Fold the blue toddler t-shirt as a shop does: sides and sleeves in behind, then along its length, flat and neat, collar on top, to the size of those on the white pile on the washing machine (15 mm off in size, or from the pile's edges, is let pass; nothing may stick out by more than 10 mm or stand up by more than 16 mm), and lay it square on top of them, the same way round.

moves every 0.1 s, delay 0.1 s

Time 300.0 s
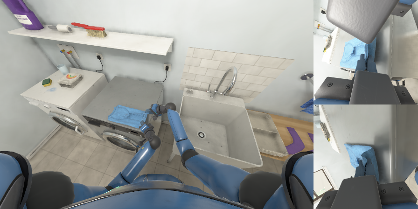C550 R477668378425561528558580483007e543642286 L471667353461547579558579482008e445651245

R485482504499500497500 L484482505499500497500
R484481505499500496500 L484482505499500497500
R483481505499500496500 L484481505499500497500
R483480506499500496500 L483480505499499496500
R483481505499500496500 L483480505499499496500
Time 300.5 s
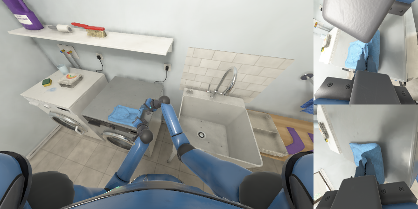C550 R467657381430567526564575481007e537637293 L461656356464551578564575480008e445651244

R483481505499500496500 L483480506499500496500
R482481505498500495500 L482481506499500495500
R481481506498500495500 L481481506499500495500
R480482506499500496500 L480482506499500496500
R480484506499500496500 L479483506499500497500
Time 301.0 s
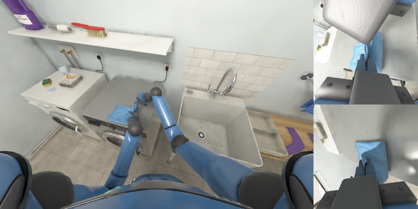C550 R457647384436573525570569479007e528629301 L451645359469556577570568479008e447651248

R480488506499500496500 L479488506499500496500
R479494506499500496500 L478494506499499496500
R478501507499500496500 L478500507499499496500
R478505507499500496500 L478505507499500496500
R480507506499500496500 L479508506499500497500
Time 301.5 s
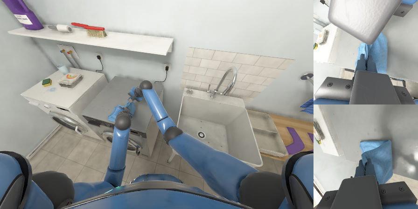C550 R445645387442578523575563477007e519619308 L439643363473560575575562477008e447651252

R481508505499500497500 L481508505499500497500
R484509505499500497500 L484508505499500497500
R486509504499500497500 L485510505499500498500
R487509504500500497500 L486510504499500498500
R488509504500500497500 L488509503499500497500
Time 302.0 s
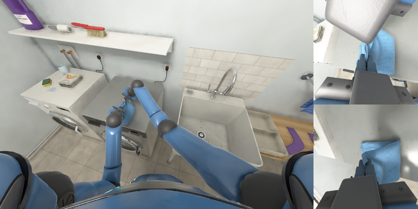C550 R436650390446581521578558476007e512610311 L430648366476562574577559476008e446651253

R489509503499500498500 L489508503499500497500
R490508503499500498500 L490508503500500497500
R492507503499500497500 L492508502500500497500
R494505502499500497500 L494506501499500498500
R497503500500500498500 L497503501499500499500
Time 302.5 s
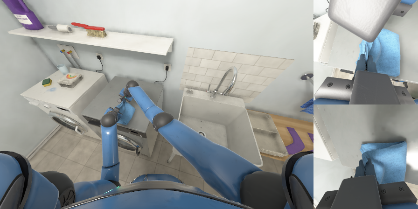C550 R431655392450585520581553476007e506598315 L424653367480565573581554475008e446651253

L499501500
hold
hold
hold
hold
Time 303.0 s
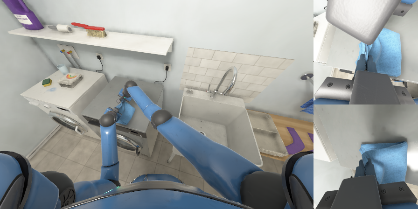C550 R430655392451585520581553476007e506598315 L424653367480565573581553475008e446651254

hold
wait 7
R501499500 B500501500
R502499500 L502500499 B500502500
R502500499 L502500499 B501502500
R502500499 L502500499 B501503500
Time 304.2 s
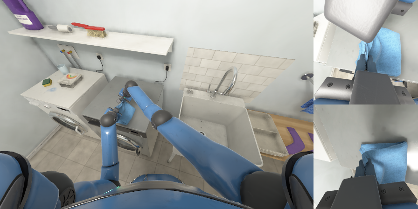C550 R431655391451585520581553476007e507599315 L425653367480565573581553475008e446651253

R503500499 L503499499 B501504499
R504500498 L504499498 B501505499
R504500498 L505500498 B501505499
R505500498 L505500498 B502506499
R506499498 L506499498 B502506499
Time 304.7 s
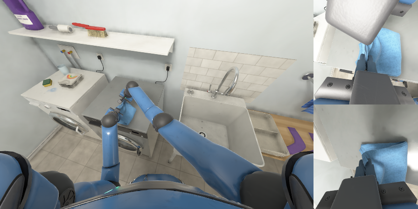C550 R433655391451585520581553476007e508603314 L427653366480565573581553475008e446651252

R506500498 L506500498 B502507499
R507500497 L507500497500499500500 B502508499
R507499497 L508499496 B502509499
R507500497 L508500497 B502509499
R508500496 L508500497 B502510499
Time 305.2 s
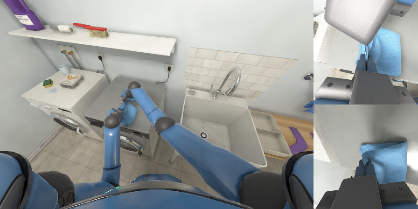C550 R437655389451585520581553476007e511609312 L431653365479565573581553476008e447651251

R509500496500499500500 L509500496 B503510499
R509500497 L509500496 B503511499
R510500497 L510500497 B503511498
R511500496 L511499497 B503512498
R511500496 L511499496500499499500 B503513498
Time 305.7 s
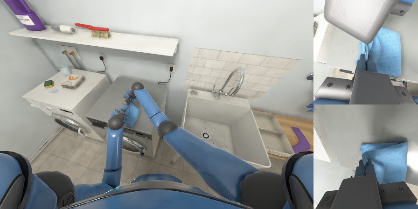C550 R443655387450585520581553477007e515615309 L437653363479565573581553476008e447651249

R511499495 L511500495 B504513499
R511500495500499499500 L511500495 B504513498
R511500496 L512500495 B504514498
R512500496 L513500496 B503515498
R512500495 L512500495 B503515498
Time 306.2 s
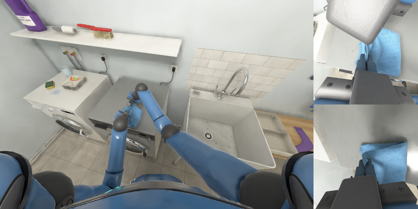C550 R449655385451585519582553477007e519620306 L444653360479565573582553477008e447651247

R513500495 L513500495500499500500 B504515498
R513500495499499500500 L514499495 B504515498
R513500496 L514499496 B504515498
R514500496 L514500496 B504516498
R514499495 L514500495 B505516498
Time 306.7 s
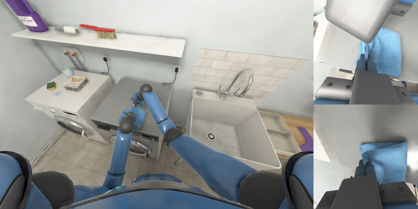C550 R456655383450585518582553478007e523625304 L450653358478565572582553477008e446651246

R513500494 L514500494 B504516498
R513500495500499500500 L514500495500499500500 B504516498
R514500495 L514499495 B504517498
R515499495 L514499495 B505517498
R514501495 L514500495 B504517498
